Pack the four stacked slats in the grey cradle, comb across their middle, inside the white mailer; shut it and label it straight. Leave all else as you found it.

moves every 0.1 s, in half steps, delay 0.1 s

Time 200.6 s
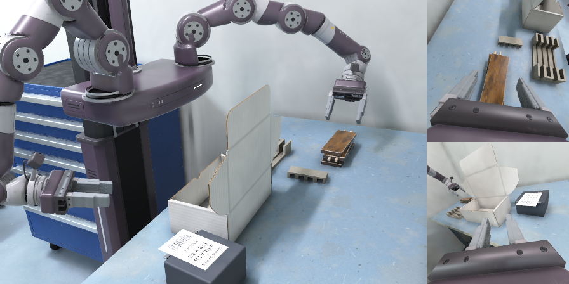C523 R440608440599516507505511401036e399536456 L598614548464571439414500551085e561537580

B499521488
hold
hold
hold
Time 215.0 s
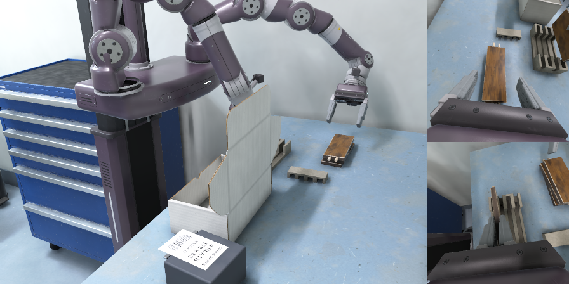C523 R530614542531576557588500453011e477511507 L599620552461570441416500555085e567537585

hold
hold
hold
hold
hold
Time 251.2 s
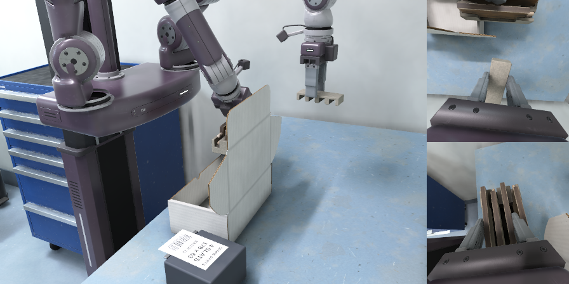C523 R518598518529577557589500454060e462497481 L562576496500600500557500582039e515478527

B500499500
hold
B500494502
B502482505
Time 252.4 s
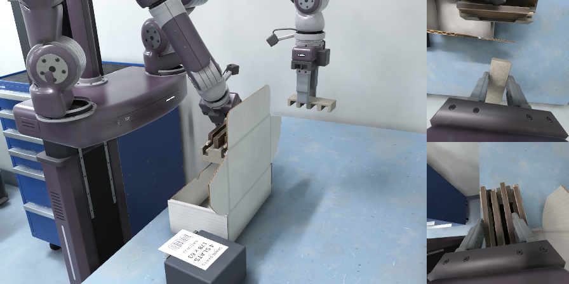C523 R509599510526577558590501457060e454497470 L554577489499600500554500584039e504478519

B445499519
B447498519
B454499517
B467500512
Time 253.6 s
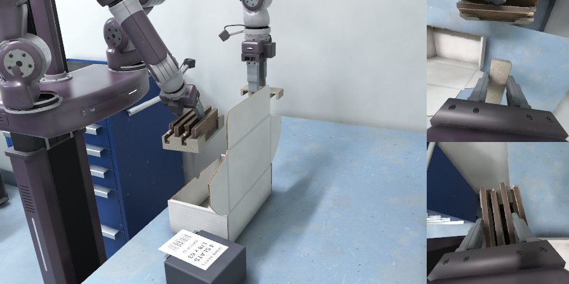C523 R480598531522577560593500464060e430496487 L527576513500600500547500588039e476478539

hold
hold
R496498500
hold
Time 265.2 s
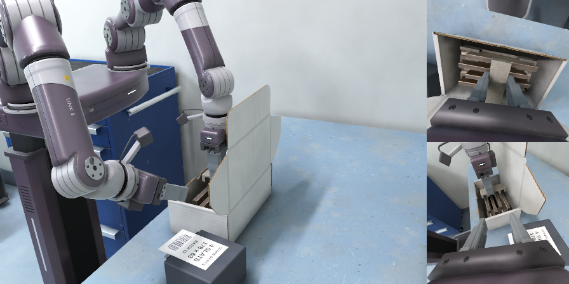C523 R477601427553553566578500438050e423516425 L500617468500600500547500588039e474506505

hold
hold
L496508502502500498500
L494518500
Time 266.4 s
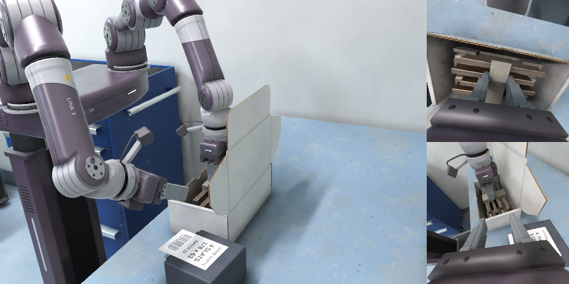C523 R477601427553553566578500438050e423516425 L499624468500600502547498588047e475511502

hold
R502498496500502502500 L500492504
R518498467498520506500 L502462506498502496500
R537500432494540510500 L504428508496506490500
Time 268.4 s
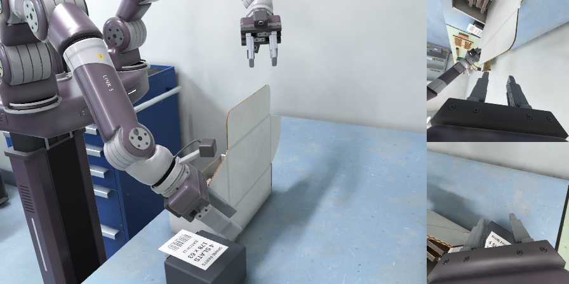C523 R506604400570571506508500400050e432514432 L528551476489555417599497485040e477478545

L524564539536556492500
L511542521524534495500
L502516508510512498500
hold
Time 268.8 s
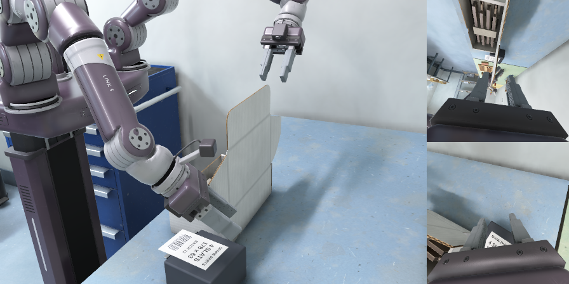C523 R506604400570571506509500400050e432513432 L533562484466570437588500453040e492493542

L498498500
R498498502
hold
hold
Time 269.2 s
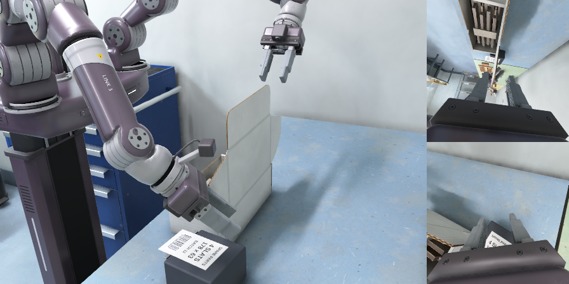C523 R506604400570571506509500400050e432514432 L532562483467571438588500453040e492493541

hold
L483516487
L471536473
L464542468
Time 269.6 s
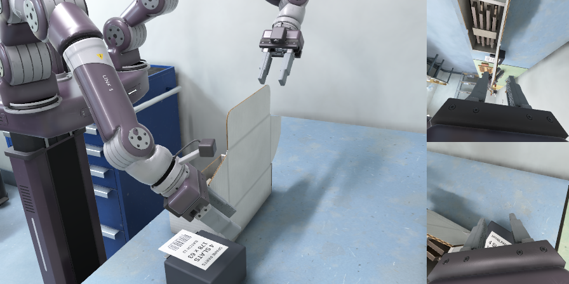C523 R506604400570571506509500400050e432514432 L531565481467571438588500453040e492493541

L469538471
L475530477498500498500
L483524483498500496500
L487516489
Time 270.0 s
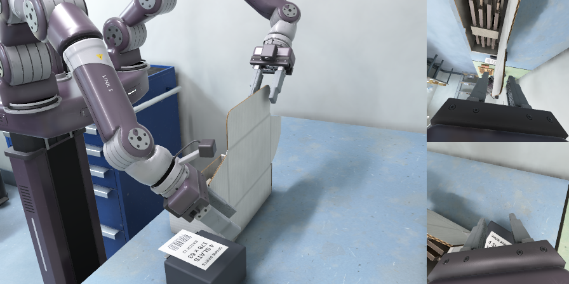C523 R506604400570571506509500400050e432514432 L525573475467570437588499453040e491494537

L490512492500498500468
hold
L498500500500500500500
hold
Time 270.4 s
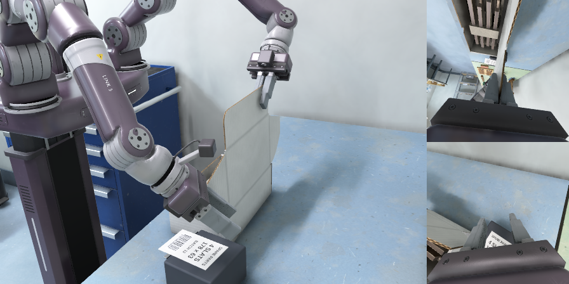C523 R506604400570571506509500400050e432514432 L523575473468571437588499453008e491495535

hold
L498498502
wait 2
L496498502498500496500
L486500507489500481500
L477500513480500463500
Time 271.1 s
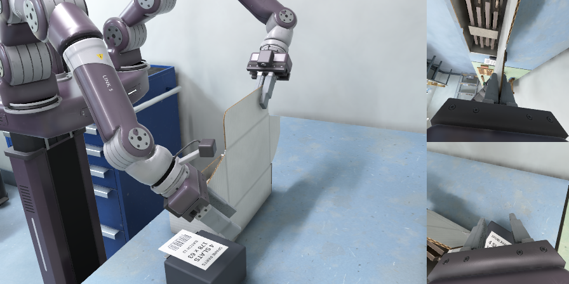C523 R506604400570571506509500400050e432514432 L523575473469570436588495453008e491494535

L473502515478498455500
L477504513476498453500
L481506513476500453500
L485508511478500453500
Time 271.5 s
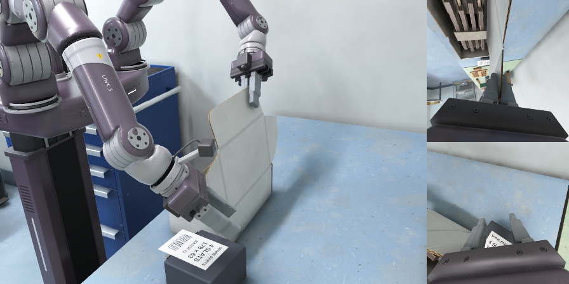C523 R505604400570571506509500400050e432514432 L518576476492564424581460457009e484486539

L488512509478500453500
L490514506476502453500
L490516506476502451500
L492516504474500451500
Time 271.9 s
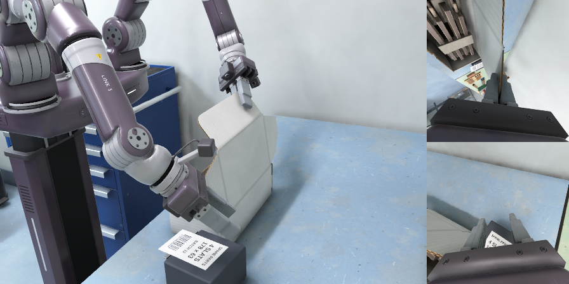C523 R505604400570571506509500400050e432514432 L515578478511549414562429467008e482486541

L494516504474500453500
L494516504474500453500
L494516504474500451500
L496518502474500451500
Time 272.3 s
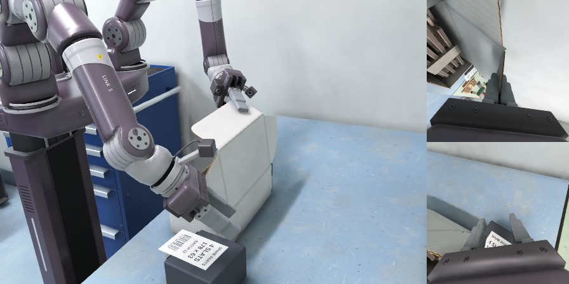C523 R505604400570571506509500400050e432514432 L513581479524527407533407482008e487496539

L498518502474500453500
L498518500474500453500
L500518500474502453500
L500520498474502453500
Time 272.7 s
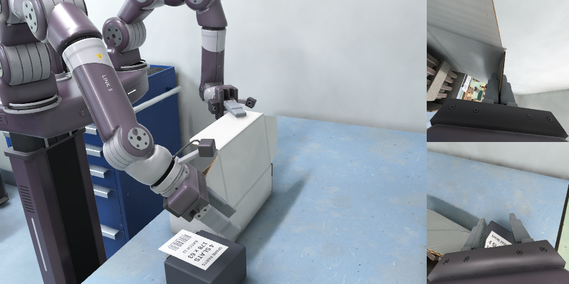C523 R505604400570571506509500400050e432514432 L513584479529500404499400500008e493513536

L500518498474502453500
L500518498476500457500
L498512500483500473500
L498502500494502490540
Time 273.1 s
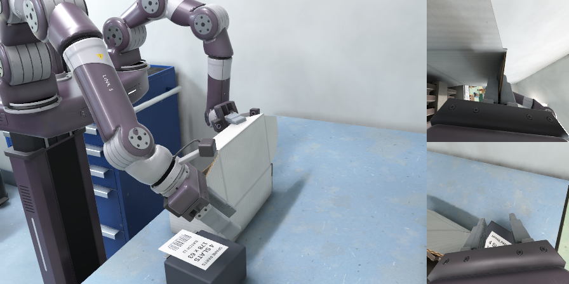C523 R506604400570571506509500400050e432514432 L514588479525475407467407516009e497533535

L500486498498502500540
L504470496498502502540
L514454493498500500513
L518448497500500500500
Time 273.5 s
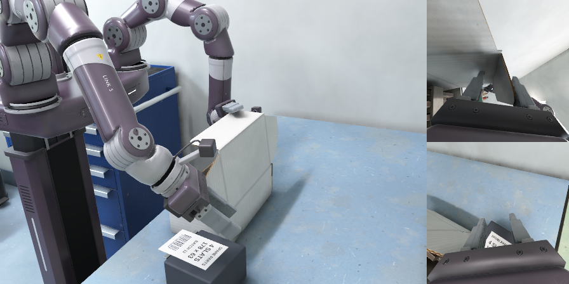C523 R506604400570571506509500400050e432514432 L515584478524473407466408518060e497533535

L502474538
L484508583502502498500e523506567
L483528603517502487500
L497532602535504476500
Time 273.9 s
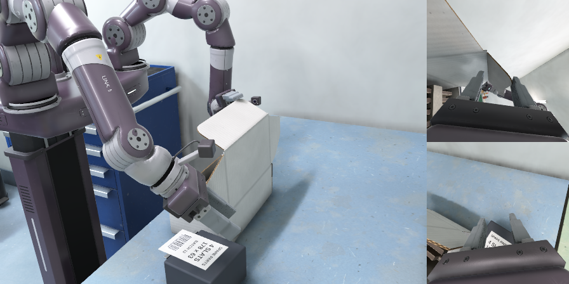C523 R505604400570571506509500400050e432514432 L515581488524475406465408515060e498527542

L531532595550508466500
L566532587560508461490
L596530571562508461500
L611530555558506463500
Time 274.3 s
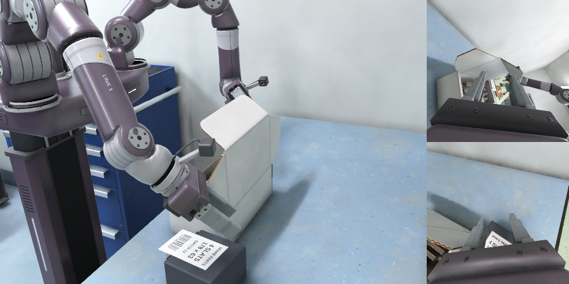C523 R506604400570571506509500400050e432513432 L524588507517506402443419485050e500519563

L620532532558506463500
L621534514560506461500
L608536491568506457500
L585540472572504452500
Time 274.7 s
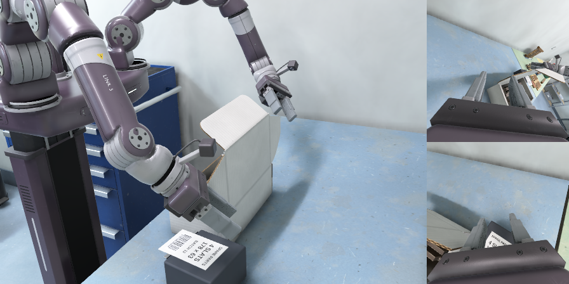C523 R506604400570571506509500400050e432513432 L549596512519542411422451460050e501513565

L548536456568504455500
L514530449560504461500
L496518466537502476500
L493506488514500491500
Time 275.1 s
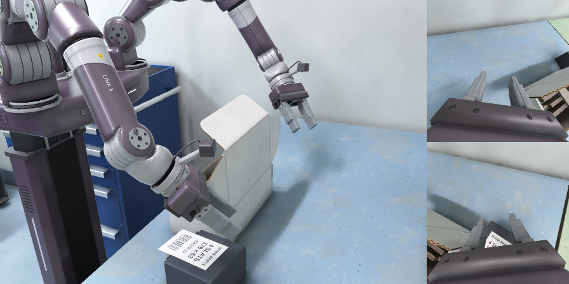C523 R506604400570571506509500400050e432513432 L558604503533570436412497452050e498509551

hold
hold
hold
hold
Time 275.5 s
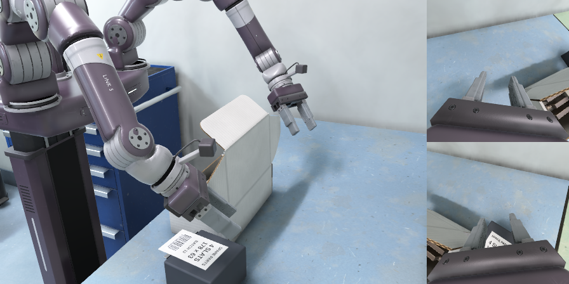C523 R506604400570571506509500400050e432513432 L558604503534571438413500451050e497508549

hold
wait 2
L498500500
hold
hold
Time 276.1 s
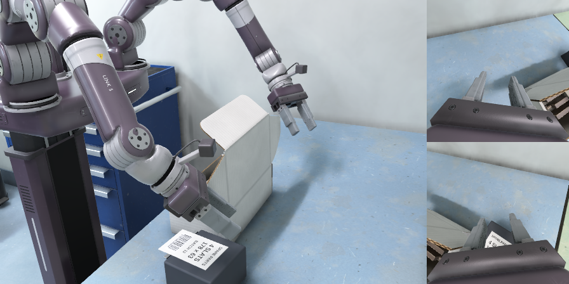C523 R506604400570571506509500400050e432513432 L558604503534571438413500451050e497508549

hold
R477496519500502500500 L476494507500502500500
R458492538500504500500 L455492512502504500500
R452490544 L447490517
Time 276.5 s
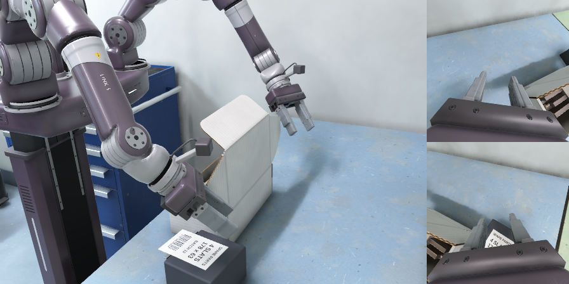C523 R503604402570571505508500400050e431512433 L555604503533571438412500452050e496507549

R456494544 L449492515
R462498544 L450498508
R468502548 L448502501
R474502551 L444502493
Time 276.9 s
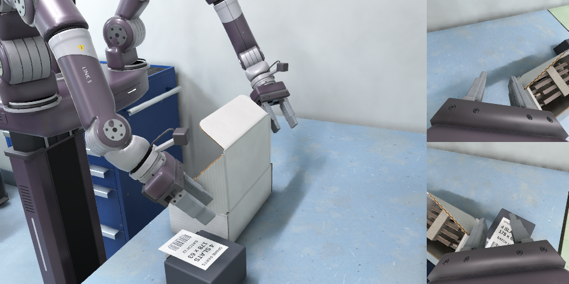C523 R494603411571571504507500400049e426508439 L544603506533571438412500453049e491503550

R479502557 L441502487
R483500559 L443500483
R489498555 L447498481
R494498548 L455498478
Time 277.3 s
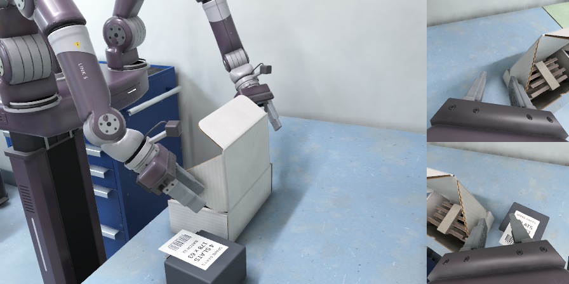C523 R490603422571571504507500400050e422505445 L533603503533571438412500453049e485500549

R498498542 L463498478
R504498538 L471498477
R506498534 L477498477
R505498520 L485498485
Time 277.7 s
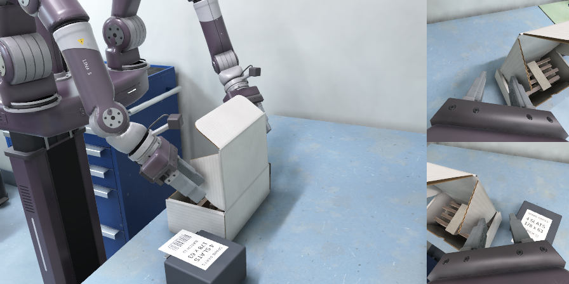C523 R491604431570571504506500400049e421504451 L526603498533571438412500453049e480499545

R498498502 L496498502
R480498467 L516498535
R465498438500496498500 L533498562498504500500
R467496440504476496500 L529498559494524500500
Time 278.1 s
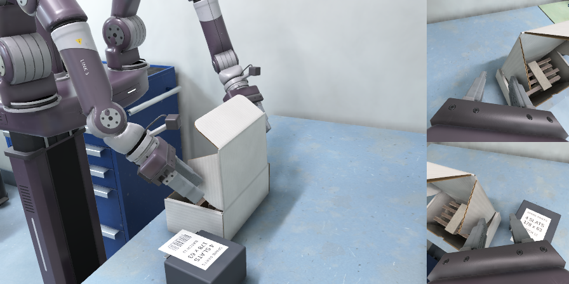C523 R488603427571571505507500400050e421504451 L527603502533571438412500453050e480499546

R476494455506454492500 L518496537490546500500
R487492475510438490500e502518450 L507494518488562503500e570528539
R494488490511428489500e518546425 L500490508486574503500e541516518
R498484498511422489500e518528451 L498484502484578503500e559552517
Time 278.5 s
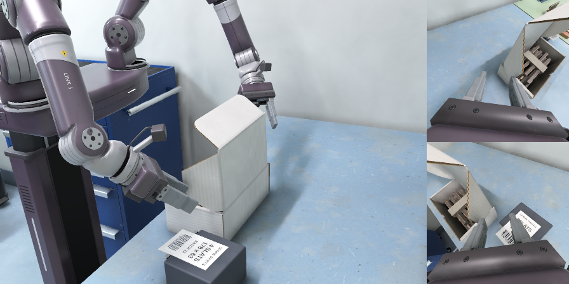C523 R485602419568566533542503409050e420508436 L531602509507566425401497487050e492502556

R502480500511422487500e541564434 L502478498482580503500
R512472501513420487500 L508470494482580503500
R518468503513422487500 L511464487484578503500
R524462501511430487500 L515460481486570503500
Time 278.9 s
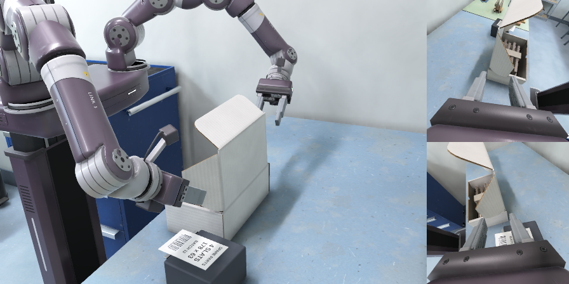C523 R486597419541556571585504448050e429521423 L532597508462556427410496544050e503515557

R528460503510438490500 L517460477486562503500
R520470505508456492500 L509468482488546503500
R508484508504480496500
hold
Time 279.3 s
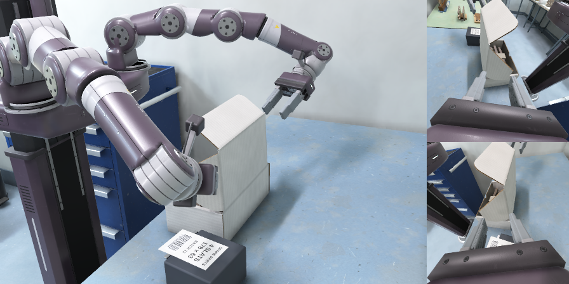C523 R491591418513551585599501484050e440538418 L536591505435551444434499575050e510537550

hold
hold
hold
hold
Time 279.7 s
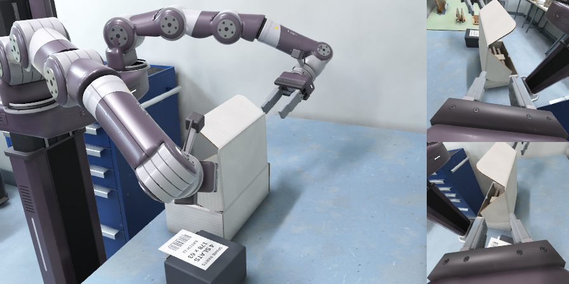C523 R490590419513550585599500484050e441539419 L536590505435550443434500575050e510538550

hold
R501500526500502496500 L481502479498502498500
R506502550 L468506458498504496500
R515500557498502498500 L466504450
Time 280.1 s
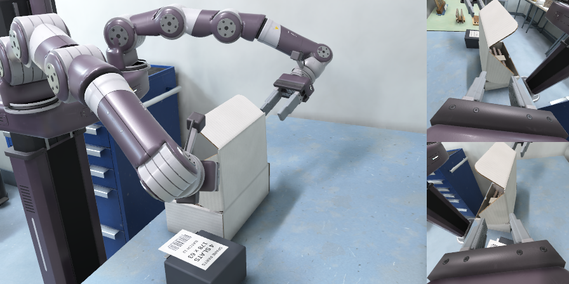C523 R491591422515550585599499483050e441537419 L534591501434550443435501576050e510537548

R521498553 L470500451500500498500
R522496547 L472498455
R522498543 L476498461
R520500535 L480498467
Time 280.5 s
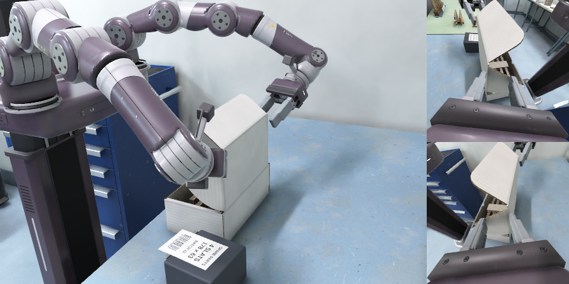C523 R496591433516551585599499483050e443531425 L528592491435551444435501576050e507531542

R511500529 L481500475
R495504528498500494500 L473506489498500496500
R475510529496500490500 L464512506496500490500
R461518528491500486500 L457520520491500484500
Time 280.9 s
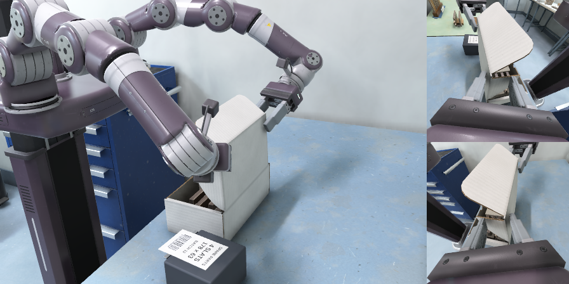C523 R497592439517551584598496483050e444528429 L523593487435551443436503576050e505528539

R455526524489500485500 L457526526491498482500
R461532520489500483500 L465530526491500482500
R467532514491498484500 L473530521491500484500
R474530509491498488500 L481528517493500486500
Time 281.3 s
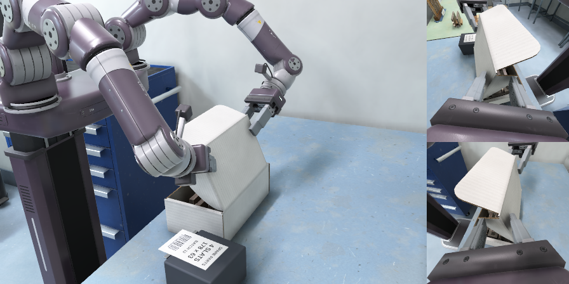C523 R489597443524554581597483483051e438521432 L515598492442554439437517575050e502519542

R480526505494500490500 L487524513495500488500
R482522503494500492500 L491520512496500490500
R484520503494498494500 L493518514498500492500
R490516508496488502500 L499512516498500494500
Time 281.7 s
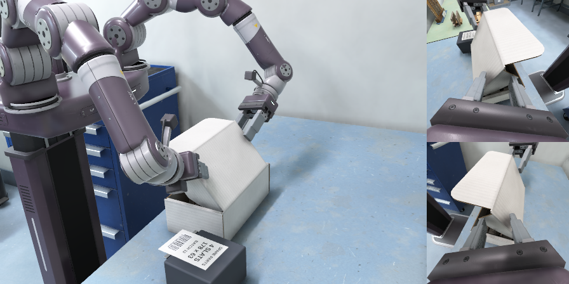C523 R485602444528556578595474485051e435521432 L512604495447556436438525574050e500518544

R495510514499478512500 L507506524498500496500
R494508506499474514500 L522500545
R494508494499474514500 L531486567500496500500
L513452559504480508500
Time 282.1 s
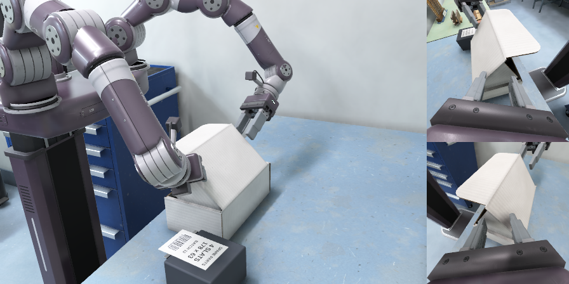C523 R484605445512558581598479500051e439524433 L516605502448556436438528574050e502519548

R494502498500494504500 L482418535509464516500
L448404495511460517500
L424408460509462518500
L411430434507466516500
